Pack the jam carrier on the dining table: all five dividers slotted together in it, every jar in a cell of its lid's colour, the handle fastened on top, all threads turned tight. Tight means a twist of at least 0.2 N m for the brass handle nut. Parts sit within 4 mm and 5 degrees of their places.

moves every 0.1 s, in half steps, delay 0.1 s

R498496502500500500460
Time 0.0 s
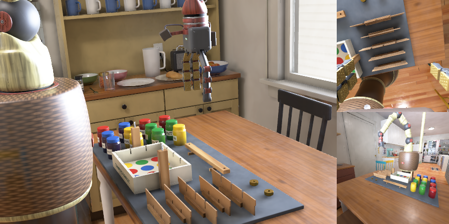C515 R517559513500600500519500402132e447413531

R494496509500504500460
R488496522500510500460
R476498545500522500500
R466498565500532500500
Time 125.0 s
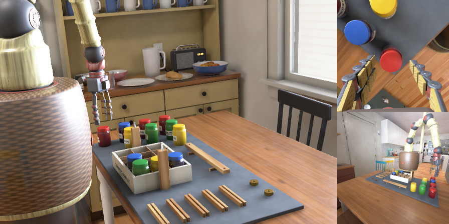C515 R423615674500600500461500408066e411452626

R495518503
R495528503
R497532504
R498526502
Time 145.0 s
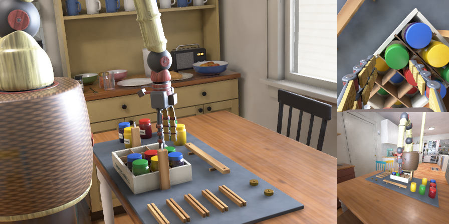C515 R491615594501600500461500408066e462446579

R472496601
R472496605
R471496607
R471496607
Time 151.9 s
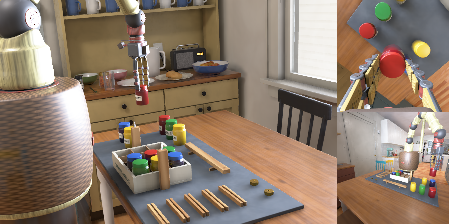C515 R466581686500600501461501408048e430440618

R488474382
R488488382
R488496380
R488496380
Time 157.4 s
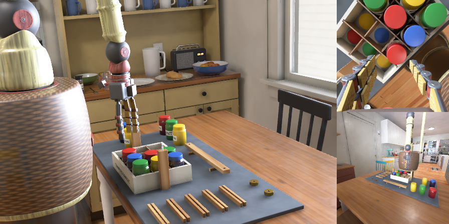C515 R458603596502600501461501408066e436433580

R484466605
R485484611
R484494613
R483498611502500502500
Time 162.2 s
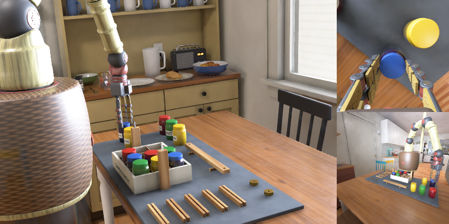C515 R445622684500600499461500408048e424465630

R498432498
R498420500
R498420498
R498424498
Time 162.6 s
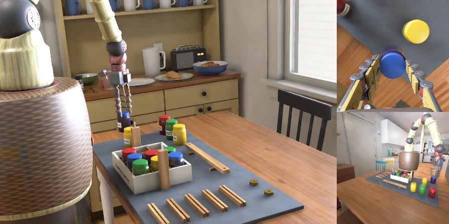C515 R445609684501600500461500408048e422455626

R500432500
R500446500
R498464498
R498480498
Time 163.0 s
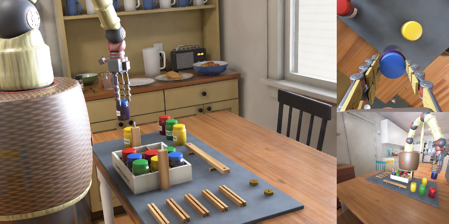C515 R445597684500600499461500408048e421446621

hold
Re507492519
Re507492519
hold
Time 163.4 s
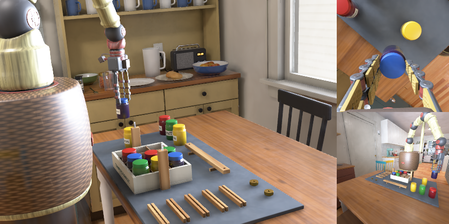C515 R445596684500600499461500408048e421445621

hold
R499474496
R500452490
R507424473
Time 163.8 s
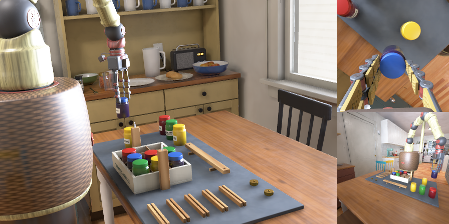C515 R445593684501600500461500408048e421443621

R513414447
R524424421
R530448400
R534474388
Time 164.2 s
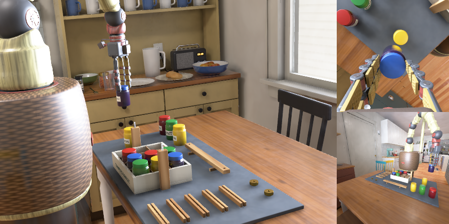C515 R449579672501600500461500408048e420431610

R536486388
R534496384
R534496384
R535496382
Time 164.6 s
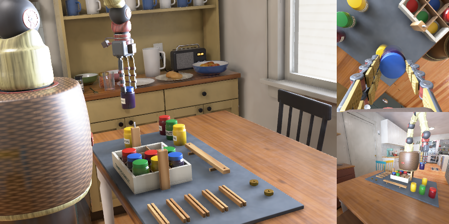C515 R456577649500600500461500408048e423423597

R535496382
R535496382
R534496384
R534506386
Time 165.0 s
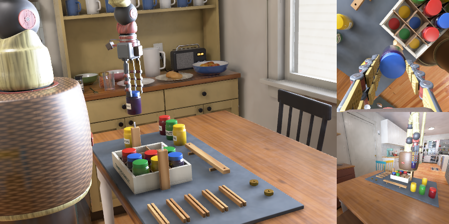C515 R464576625500600500461500408048e426419584

R533518390
R529546402
R525570417
R516588444
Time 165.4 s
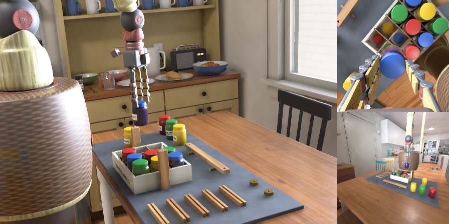C515 R470583604500600500461500408048e431419576

R510594467
R500582486
R499562494
R498538498
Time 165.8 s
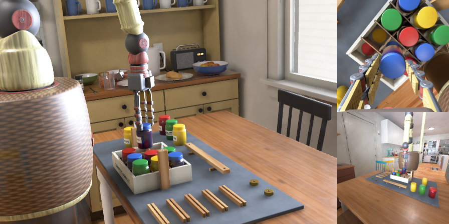C515 R473602598500600499461499408048e444431580

R497524495
R498508498
hold
hold
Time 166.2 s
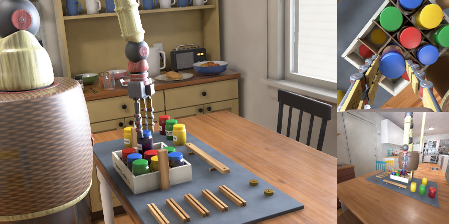C515 R473607598500600499461500408048e447437582

hold
R498502498
R499508496500500498500
R499516496
R499520496
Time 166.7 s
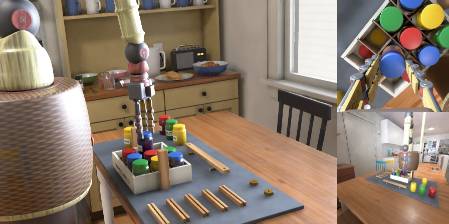C515 R473608598501600499461500408048e448438583

R496528497
R498534498
R498536498
R500532498
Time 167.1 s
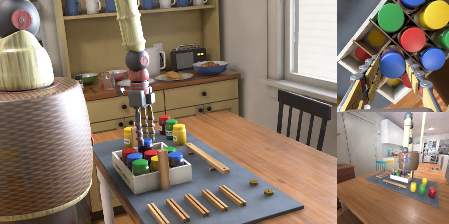C515 R473615598501600499461500408048e451443585

R498522498
R498514498502500498510
R496506497
hold
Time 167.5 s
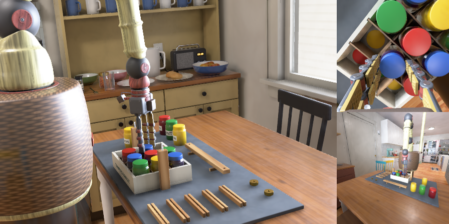C515 R473621598501600500461500408048e454448586

hold
hold
hold
hold
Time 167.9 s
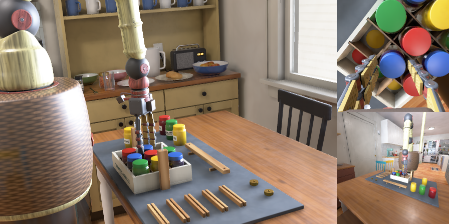C515 R473621598501600500461501408059e454449586

hold
R498480498
R500464500500500500507
R509454518
R518456538
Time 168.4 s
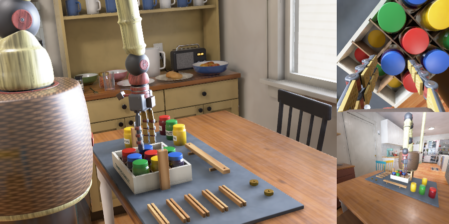C515 R473616598502600500461501408059e453446585

R533466567
R543480589
R548490600
R548494600
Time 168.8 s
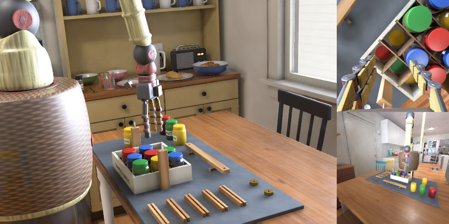C515 R480611614501600500461500408066e450443590

R548494598
R548496598502500500500
R548496600
R548496600502500500500
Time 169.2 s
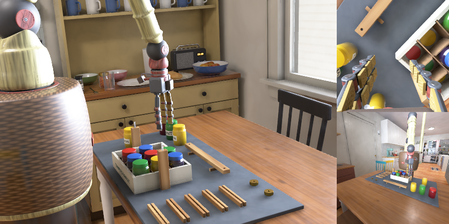C515 R490611635501600499461499408066e452448599

R548498600
R546500595
R540504582
R531508564
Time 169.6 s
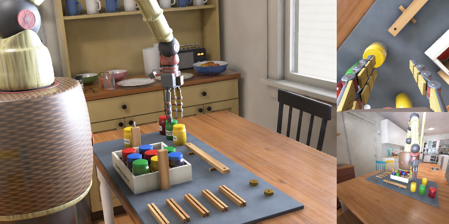C515 R500612655500600499461499408066e455457609

R519512540
R509510520
R503504505
R498500498502500500500
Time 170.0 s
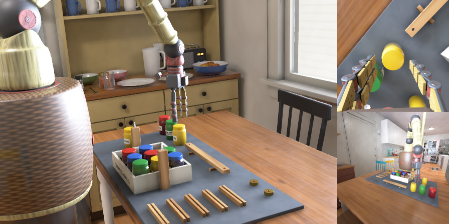C515 R504614664501600499461500408066e457464614

hold
hold
R498506498
R496516497
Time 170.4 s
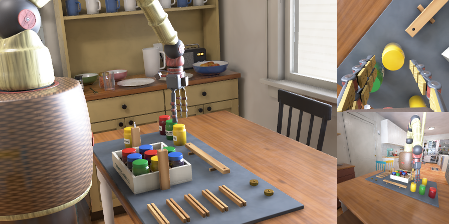C515 R504615663500600500461500408066e457464614

R497528495
R498532498
R498528498
R498516498
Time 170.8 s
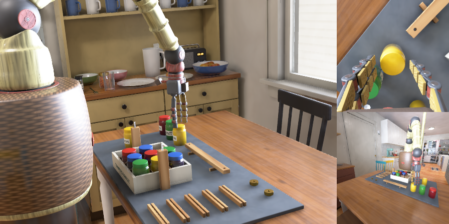C515 R504621663500600500461500408066e458468615

hold
hold
hold
R498496498500500500480
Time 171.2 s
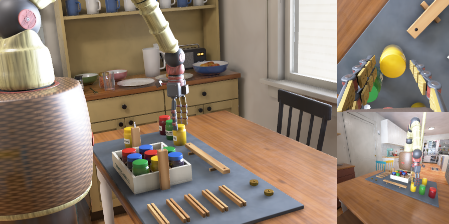C515 R504623663500600500461500408066e459470615

R498498498
hold
hold
hold
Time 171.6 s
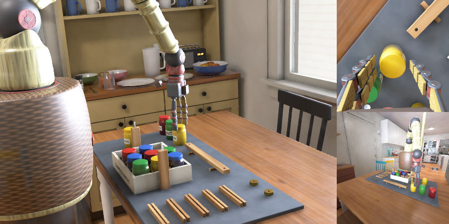C515 R504623663500600500461500408065e459470615

hold
hold
hold
hold
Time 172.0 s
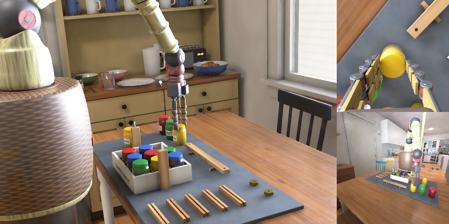C515 R504623663500600500461500408048e459470615

hold
R498484498500500500496
R498470498
R498448500
R496432497
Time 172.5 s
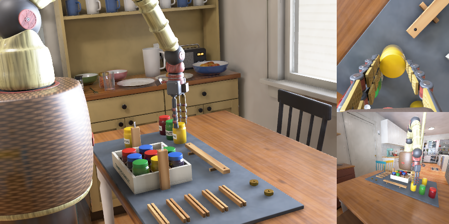C515 R504620663500600500461500408048e458469615

R498424500
R498430498
R500446498500500500500
R500462498
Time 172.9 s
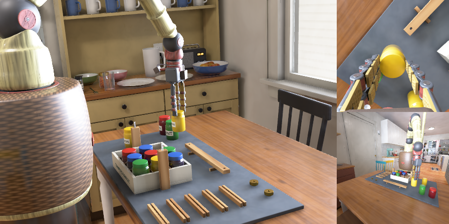C515 R504606663500600500461500408048e455459612

R498480498
R498490498
hold
hold
R493494483
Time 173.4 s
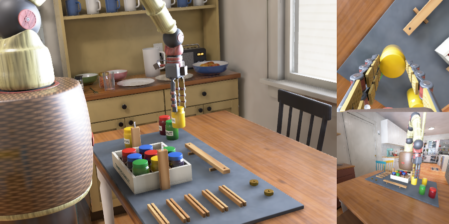C515 R504604663500600500461500408048e455456611

R488494461
R479494433
R473494412
R469494397
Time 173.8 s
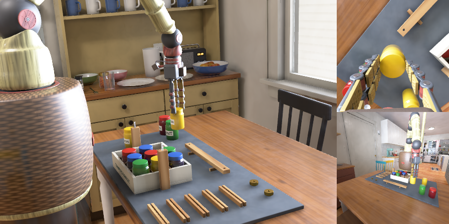C515 R502604656500600500461500408048e454452608

R468494395
R470496395
R468496395
R468496393
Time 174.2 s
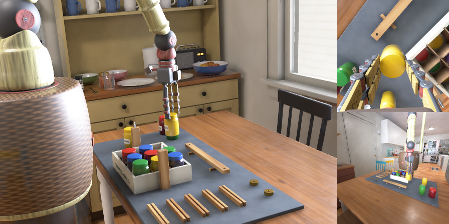C515 R496603635501600501461501408048e453445598

R470496395
R471496401
R474496414
R479500433
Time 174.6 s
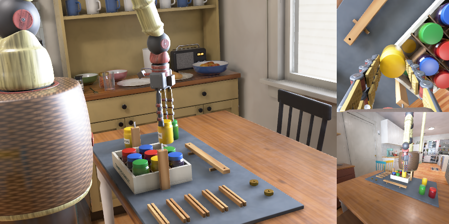C515 R490603614501600501461501408048e452439587

R486506455
R492510476
R495510491
R498504498
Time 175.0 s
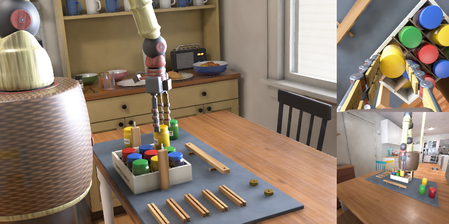C515 R487605604500600500461500408048e453439583

R498498498
hold
hold
hold
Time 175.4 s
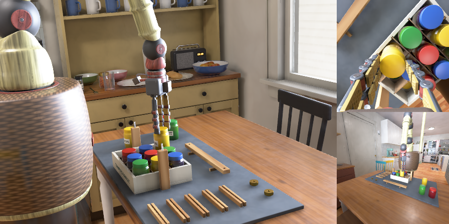C515 R487606604500600500461500408048e453439583

R498502498
R499508496
R497516495
R498520498
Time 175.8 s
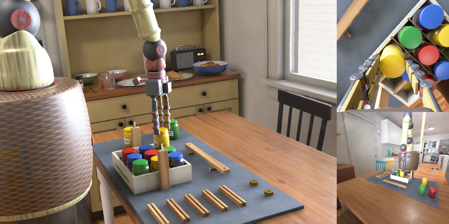C515 R487607604500600500461500408048e454440583

R498528498
R498534498
R497536495
R500532498
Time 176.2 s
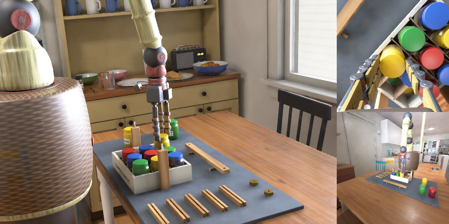C515 R487614604500600500461500408048e457446585

R498522498
R498514498500500500510
R498506498
hold
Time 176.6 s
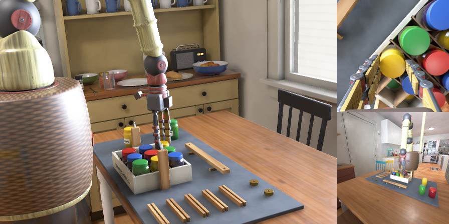C515 R487620603500600500461500408048e459451587

hold
hold
hold
hold
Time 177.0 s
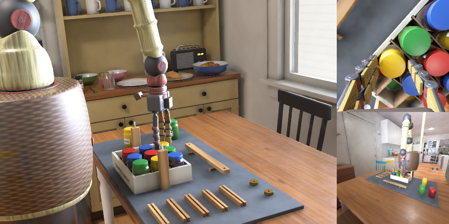C515 R487621604500600500461500408059e460451587

hold
R498480498
R498464502500502498507
R501454516500506498500
R502458537500510500500
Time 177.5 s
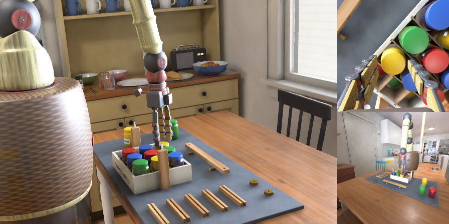C515 R487616604501600500460500408059e458448586

R508466568500516500500
R512478592500520500500
R512490604500520502500
R512494606502518500500
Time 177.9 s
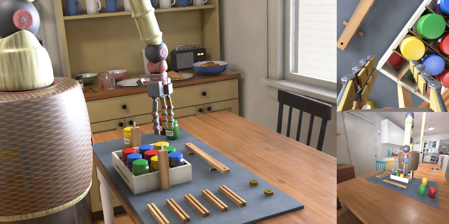C515 R489611619501600499450500414065e454445592

R510496603502518500500
R510496603502518500500
R512496606502518500500
R512496606502518498500
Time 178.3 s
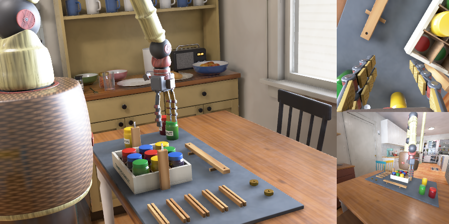C515 R491611642500600499439499421066e452450603

R514496606502518498500
R512496606502518500500
R512498604502518500500
R511500599502518498500
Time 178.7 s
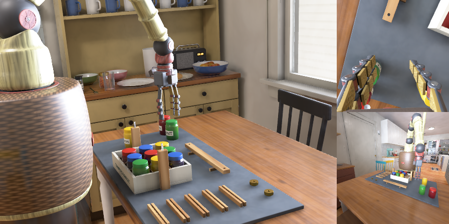C515 R494611664500600499429499430066e451458613

R509504585502516498500
R507508566502514498500
R503510539502510498500
R501510518502506498500
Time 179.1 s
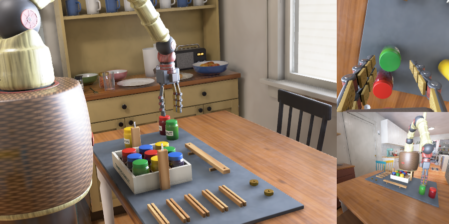C515 R496613681500600499422499438066e451467622

R499506504
hold
R498496498502500500500
hold
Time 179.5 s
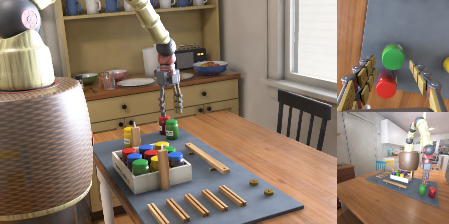C515 R496615683501600499420500439066e451469624

hold
R499506496
R499516496
R499528496
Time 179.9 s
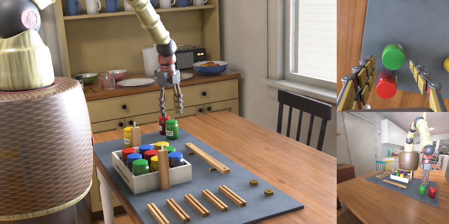C515 R496616683500600500420500439066e451470624

R500532498
R499528496
R499516496
R498502498
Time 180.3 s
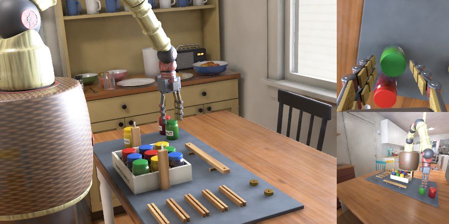C515 R497622683500600500420500439066e452475625

hold
hold
R498496498500500500480
R498498498
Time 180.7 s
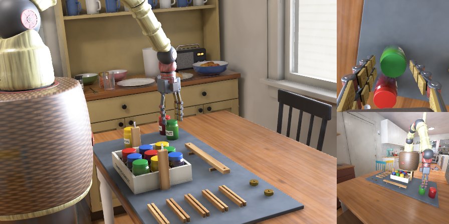C515 R497623682500600500420500439065e452475625

hold
hold
hold
hold
